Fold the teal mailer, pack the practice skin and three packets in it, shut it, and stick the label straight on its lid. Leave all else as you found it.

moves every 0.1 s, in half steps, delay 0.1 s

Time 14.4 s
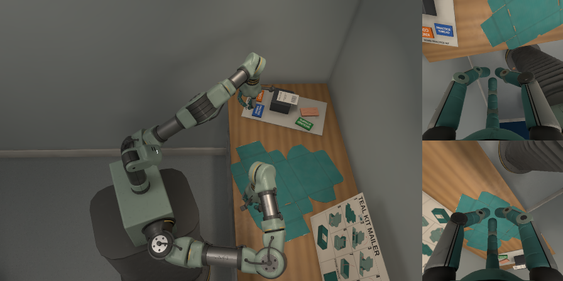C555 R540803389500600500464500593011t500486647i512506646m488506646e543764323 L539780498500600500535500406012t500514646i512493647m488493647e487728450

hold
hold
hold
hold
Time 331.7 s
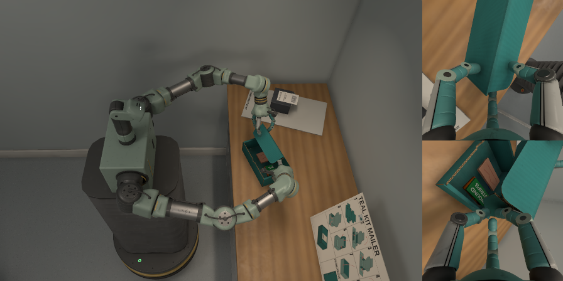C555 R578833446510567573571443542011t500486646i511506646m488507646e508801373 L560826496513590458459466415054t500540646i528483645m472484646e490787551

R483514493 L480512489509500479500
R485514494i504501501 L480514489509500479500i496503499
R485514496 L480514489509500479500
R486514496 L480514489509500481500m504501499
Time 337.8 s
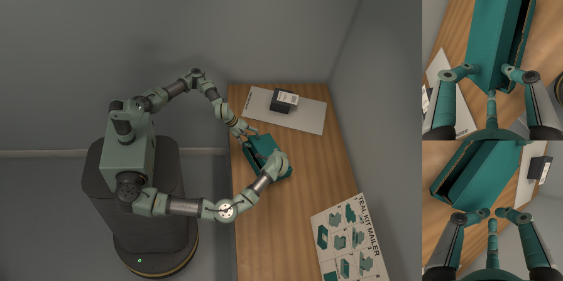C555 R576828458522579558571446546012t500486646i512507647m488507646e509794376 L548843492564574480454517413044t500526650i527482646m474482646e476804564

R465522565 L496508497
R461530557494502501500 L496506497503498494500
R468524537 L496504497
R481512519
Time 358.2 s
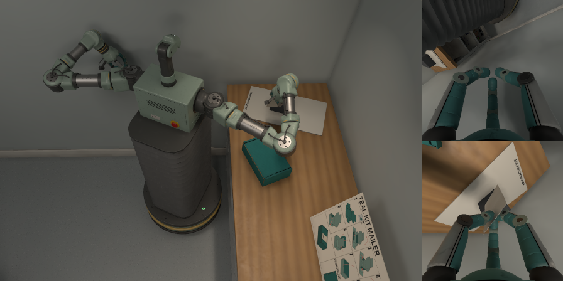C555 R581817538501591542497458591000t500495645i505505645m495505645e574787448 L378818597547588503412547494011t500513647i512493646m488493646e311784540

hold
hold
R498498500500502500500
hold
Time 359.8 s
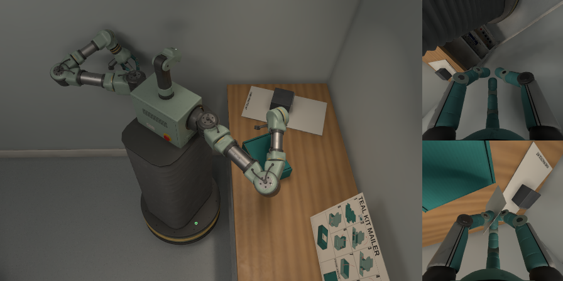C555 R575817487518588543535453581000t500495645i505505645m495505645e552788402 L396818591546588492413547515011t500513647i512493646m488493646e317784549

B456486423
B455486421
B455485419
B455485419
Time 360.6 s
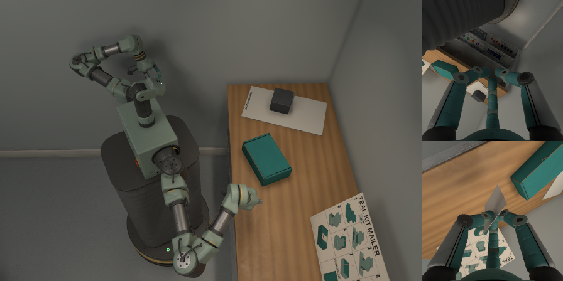C555 R538817394536588530568453556000t500495645i505505645m495505645e479788329 L425818567538588472429547553011t500513647i512493646m488493646e336784567

B466489440
B470489447
B475491456
B481493465
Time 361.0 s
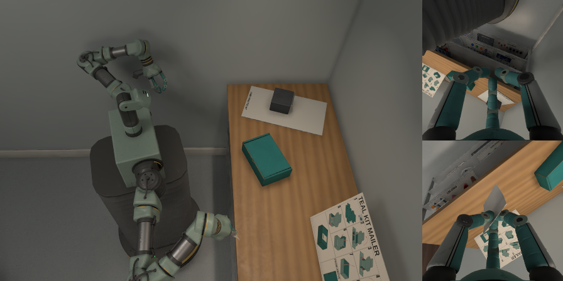C555 R513817365541588524577453543000t500495645i505505645m495505645e441788311 L432818556532588466440547564011t500513647i512493646m488493646e345784571

B486495474
B491497484
hold
hold
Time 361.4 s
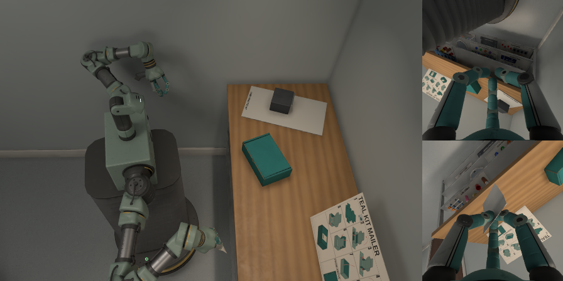C555 R502817355543588521580453538000t500495645i505505645m495505645e424788305 L434818551530588464444547568011t500513647i512493646m488493646e349784573

hold
hold
hold
hold
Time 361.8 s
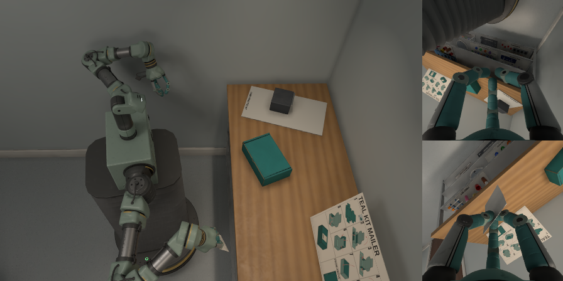C555 R503817356542588520580453538000t500495645i505505645m495505645e424788305 L435818552530588464444547568011t500513647i512493646m488493646e349784573

R518500537500500498500 L539500484503508496500
R540502577 L584504471505516495500
R559506611503502496500 L618506460505522493500
R568506622503502496500 L630508458505524493500
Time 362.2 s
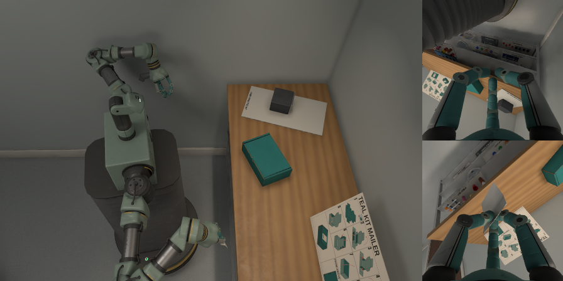C555 R506817363543588520579452538000t500495645i505505645m495505645e430786305 L442818549530588464449547572011t500513647i512493646m488493646e355784577

R568506622503502494500 L631508456506524491500
R562504619503502494500 L629506454506524489500
R558504619503502494500 L625504451506524489500
R558504619503502494500e655494569 L625504451506524489500
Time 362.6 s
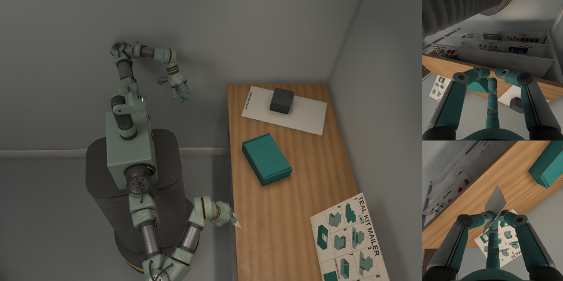C555 R518818383545587521579450536000t500495645i505505645m495505645e457784309 L465820542528588462462547580011t500513647i512493646m488493646e382784590

R560504619503500494500e647494580 L625504453506522489500
R562504619503500494500e638492591 L627504453506522489500
R562504619503502494500e627496595 L627504453506524491500e655504494
R560506619503502494500 L627506453506524491500
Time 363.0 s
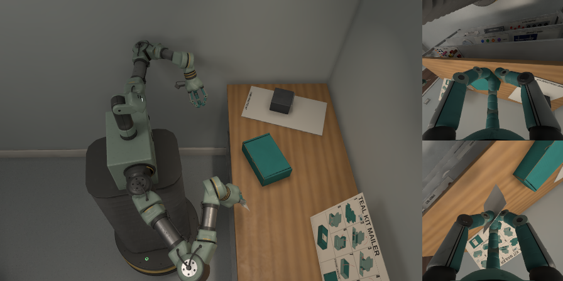C555 R529820403547585522578448535000t500495645i505505645m495505645e482783321 L486821534528588461476546586011t500513647i512493646m488493646e409786594

R560504619503502494500 L625504453508524489500
R560504619503502494500 L625506453508522489500
R560504619503502492500 L625504453508524489500
R560504619 L627506453506524489500
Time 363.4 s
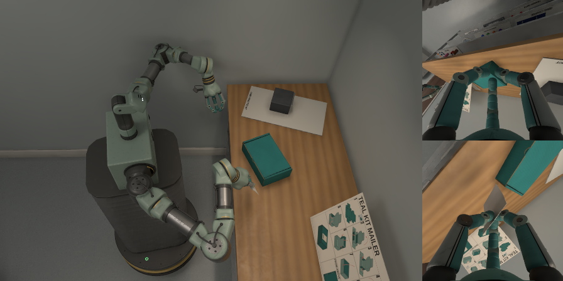C555 R540821424550584522577445533000t500495645i505505645m495505645e501783339 L508823526526588461490543590011t500513647i512493646m488493646e434786590

R560506617503500494500 L627506453506524489500
R560506617503500494500 L627506453506522491500
R560504617503502494500 L625504455507522491500
R562504619503502494500 L625504453508522489500
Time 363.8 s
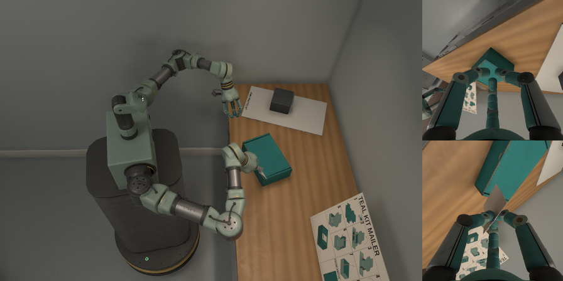C555 R551822444553582523575443532000t500495645i505505645m495505645e513784358 L530824519525588460505540591011t500513647i512493646m488493646e455789581

R562504619503502494500 L625504453508524489500
R560504617503500492500 L627504453506524489500
R560504617 L627504455506524489500
R557506610503500492500 L620504456506522489500
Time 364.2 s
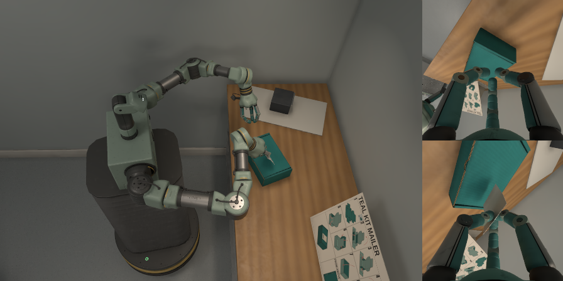C555 R562823464555580523574440531000t500495645i505505645m495505645e519785379 L552825511524588459520536591011t500513647i512493646m488493646e473790567

R534514576503502492500 L587510459505516493500
R509526536504502490500 L551514461
R489534504504500488500 L522516465
R479538493506498489500 L512516465
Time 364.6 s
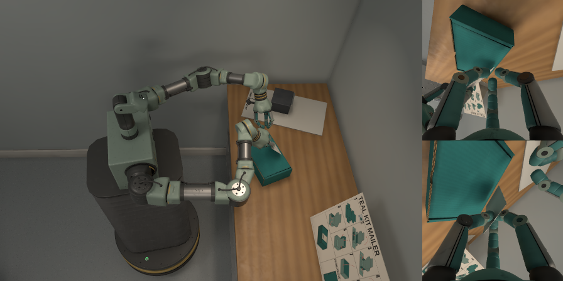C555 R567827476558578524572437529000t500495645i505505645m495505645e521789393 L566828504523588459529534589011t500513647i512493646m488493646e486790551

R480538489506500489500 L509518467
R481540489506500491500 L511520467
R481540491504500488500 L511522469
R481540493504500488500m532479468 L511520467
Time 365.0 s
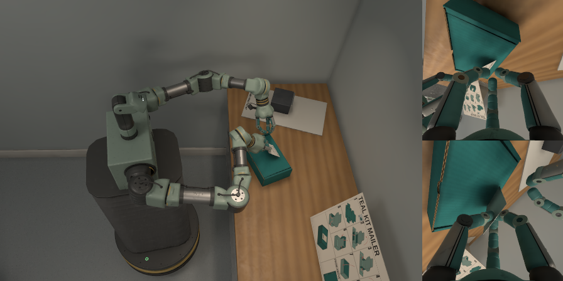C555 R564833475563573526568432528000t500495645i505505645m495505645e521795390 L568831499523588460530533590011t500513647i512493646m488493646e488792546

R479540493504500488500 L509518467
R481540491504500490500 L509518467
R485542494503500492500 L510518465
R489540494503500494500 L509518469
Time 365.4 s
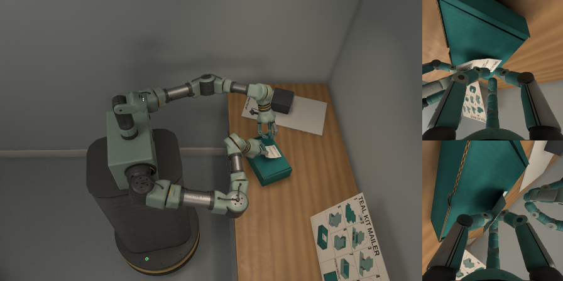C555 R562840474567569528563427526000t500495645i505505645m495505645e519802388 L570835493523588460529533590011t500513647i512493646m488493646e491794542

R492528497 L506512477
hold
R496502499500500498500 L499500496
hold
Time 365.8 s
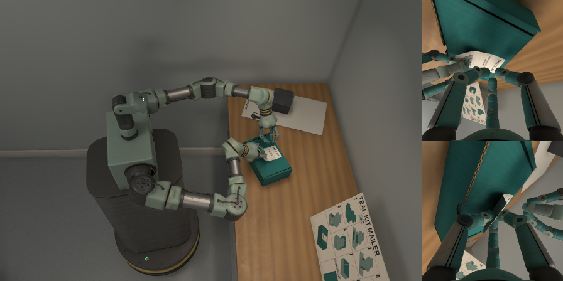C555 R561845473569567528562426525000t500495645i505505645m495505645e518807387 L572837490523588460530533590011t500513647i512493646m488493646e492795538

hold
R498496500
R496496499 L500504488
R494496499 L508516465
R492496497 L513528445
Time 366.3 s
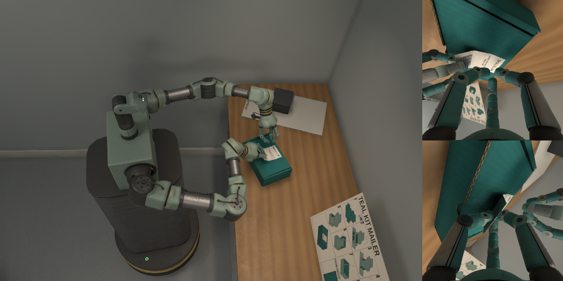C555 R561845474569567528562426526000t500495645i505505645m495505645e518807387 L572837490524588460529533590011t500513647i512493646m488493646e492795538

R490498496 L517532434
R491498494 L513532443
L506526464
L501524484
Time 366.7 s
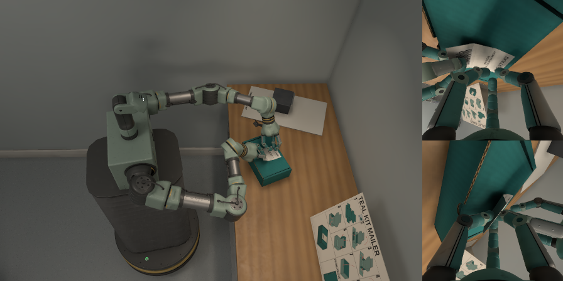C555 R560845473569567528562426525000t500495645i505505645m495505645e518808386 L575843480523588460530533590011t500513647i512493646m488493646e495798529

L497520495
L496520499
L496518501
L496516501
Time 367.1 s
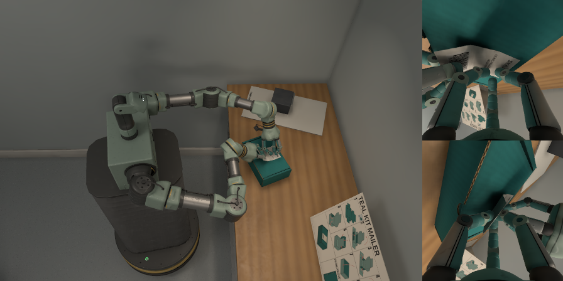C555 R560845473569567528562426525000t500495645i505505645m495505645e518808386 L576847478523588460529533590011t500513646i512493646m488493646e495800527

Lt500503501
hold
Lt500506503
Lt500507504
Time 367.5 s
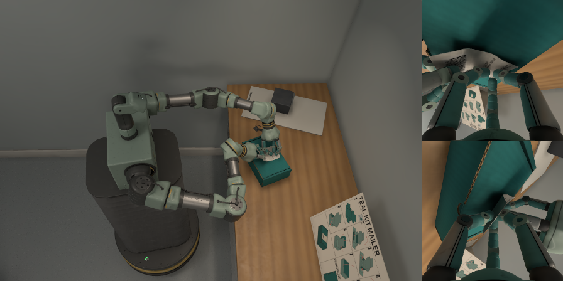C555 R559845473569567528562426526000t500495645i505505645m495505645e518808386 L576848479524588460530533590009t500509644i511493646m488493646e495801527

Lt500508504
Lt500509505i501501501
Lt500510505
Lt500511505
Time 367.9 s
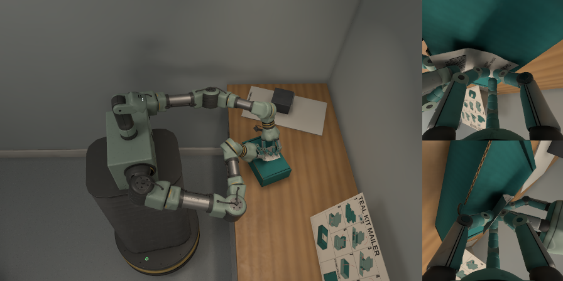C555 R559845473569567528562426526000t500495645i505505645m495505645e518808386 L576848479524588460530533590009t500509644i512493646m488493646e495801527

Lt500512505
Rt500520486i475483478m526483478 Lt500512505
Rt500507496i490494494m510494494 L496512499t500513505i500499500
Rt500499500i501500500m499500500 Lt500514505
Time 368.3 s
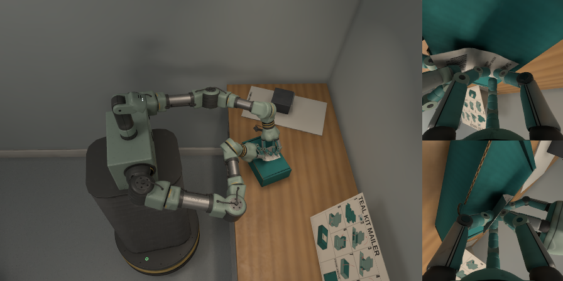C555 R559845473569567528562425525000t500495645i505505645m495505645e518808386 L576848478524588459530533590009t500510645i512494647m488493646e495801527

Rt500498500i502501500m498501500
Rt500497500i503502500m498502500 Lt500515506
Rt500497499i503502499m497502499
Rt500486500i511505500m490505500 Lt500515506
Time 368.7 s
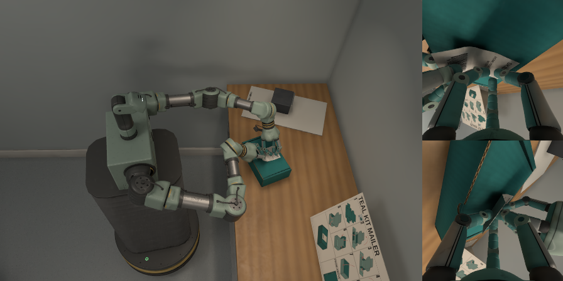C555 R559845473569567528562425525002t500492645i507506646m492506646e518808386 L576848478524588459530533590010t500511645i512493647m488493646e495801527

Rt500481501i515507501m488505501 Lt500516506
Rt500481501i516507501
Rt500487500i513507501m494502501
Rt500490500i510506501m497501500 Lt500517506
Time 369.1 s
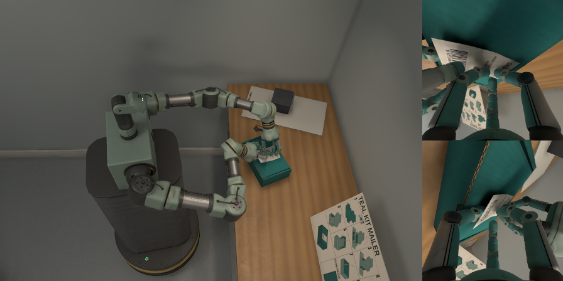C555 R560845473569566528561425525028t500476646i519510645m482511646e518808386 L576848478524588459530533589010t500511645i511493647m488493646e495801527

Lt500518506
Ri503504501 Li501501500
Rt500494502i500502501 Lt500518507
Ri498501501 Li502501499
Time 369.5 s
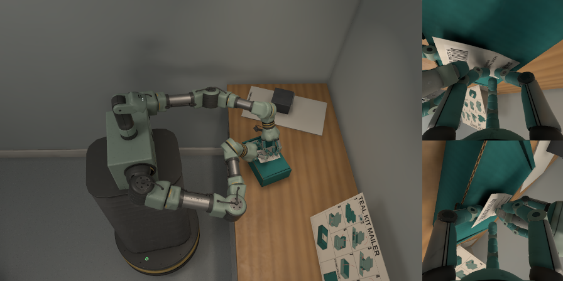C555 R560845473570566528561425525039t500473645i528515646m479512646e518808386 L576847478524588459530533589011t500512645i511493647m488493646e495801527

Rt500495503i496500501
Rt500496502i495500500
Rt500497502i494499500
R496500499t500497502i493499499 Li501500501
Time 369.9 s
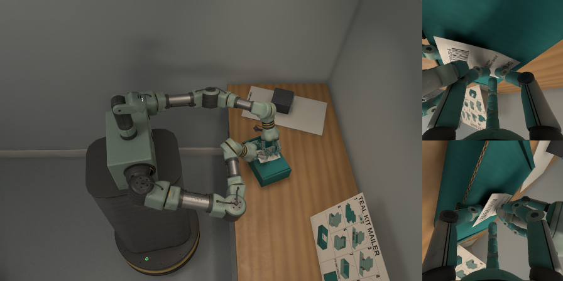C555 R560845473569566528561425525038t500473646i527515648m479512646e518808386 L575847478524588459530533590011t500513646i512494646m488493646e495801527

R490496496t500497502i493499499 Li501500501
R485490494t500497502i493499499 Li501500501
R479484491t500498501i494499499 Lt500516505
R477480490
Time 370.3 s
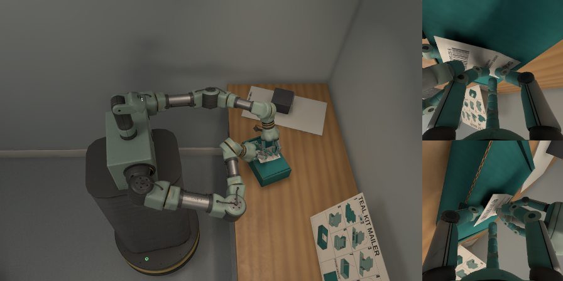C555 R558844473569567528562426526035t500473647i522513647m479512646e518807386 L575847478524588459529533590012t500513646i513493647m488493646e496800527

R477480490t500503499i500499499 Li499500500
R477480490t500504499i502499500
R477480492
R478478488
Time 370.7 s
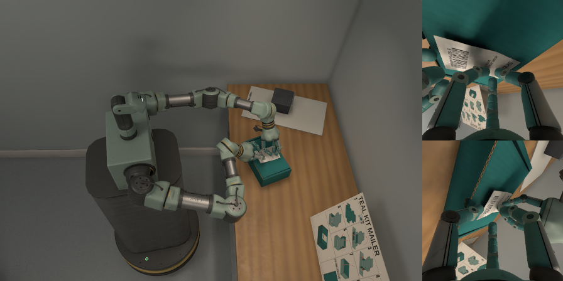C555 R555841471569567528562425525032t500474647i519512646m479512646e518806384 L575847478524588459530533590012t500513646i513493647m488493646e495801527

R485462465
R497448443498496500500 Lt500516505
R513454443492472499500
R524470461485446496500
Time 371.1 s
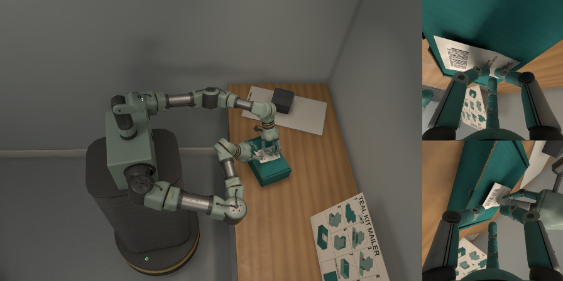C555 R552836466569567528561425526032t500475647i520512647m479512646e518802380 L575847478524588459530533589011t500513646i512493647m488493646e495801527

R532486479479426495500
R536492490477418492500e482472434 Lt500515506
R535494493477418492500
R535492493479418491500
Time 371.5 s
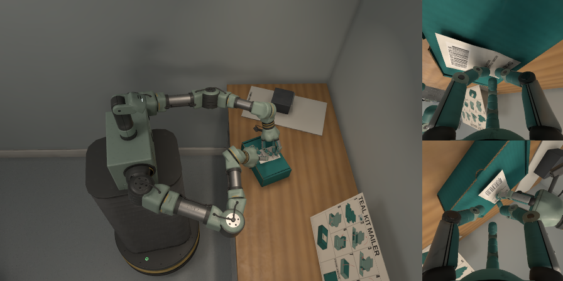C555 R556833461557569544546429553032t500475647i520512647m479512646e515798366 L575847478524588459530533590012t500513645i512493647m488493646e495801527

R535492495479420491500
R537492496479420491500
R537492496479420491500e512498528 Lt500515506
R539492498477416490500e518504549
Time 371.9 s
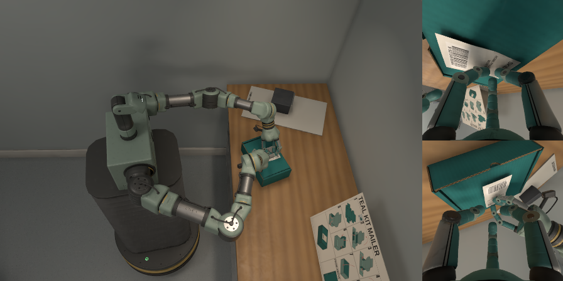C555 R562833460537574557512436576032t500475647i520512647m479512646e514794362 L575847478524588459530533590011t500513646i512493647m488493646e495801527

R539494498475412490500
R538494500475408490500
R532504501477414492500
R520534501485438494500 Lt500515506
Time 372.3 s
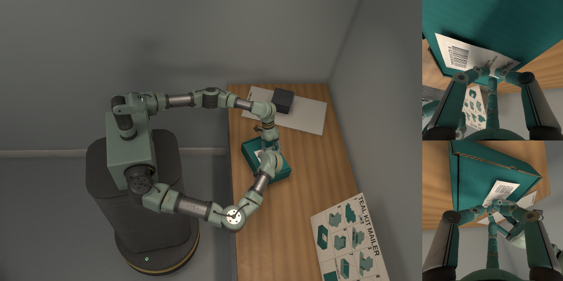C555 R568832459512581558470448580032t500475647i520512647m479512646e517793371 L576847478524588460530533590011t500513646i512493647m488493646e495801527

R510558502490464496500
R502552498 Lt500515506
R500528498
hold
